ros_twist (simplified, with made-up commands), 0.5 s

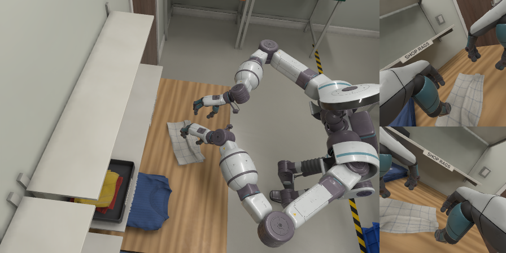R 771 -134 928, 30 4 -95, 95 -7 30, 55, tips 21 20 153, 30 95 155, 5 96 154. L 815 38 926, 23 -16 -96, -88 39 -27, 55, tips 21 -21 153, 30 -96 155, 6 -95 155. Base. Camera 827 881 2194, 1 -59 -81, -99 -10 7

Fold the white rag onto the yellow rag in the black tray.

right_twist: {linear: {x: 0.000, y: 0.036, z: -0.014}, angular: {x: 0.08, y: 0.10, z: -0.37}}
right_gripper: {position: 0.056}
right_thumb: {thumb_x: 0.000, thumb_y: 0.000, thumb_z: 0.000}
right_index: {index_x: 0.000, index_y: 0.000, index_z: 0.000}
right_middle: {middle_x: 0.000, middle_y: 0.002, middle_z: 0.000}
left_twist: {linear: {x: 0.055, y: -0.014, z: -0.012}, angular: {x: -0.01, y: 0.12, z: -0.48}}
left_gripper: {position: 0.056}
left_thumb: {thumb_x: 0.000, thumb_y: 0.002, thumb_z: 0.000}
left_index: {index_x: 0.000, index_y: 0.000, index_z: 0.000}
left_middle: {middle_x: 0.000, middle_y: -0.002, middle_z: 0.000}
cmd_vel: {linear: {x: 0.000, y: 0.000}, angular: {z: 0.000}}
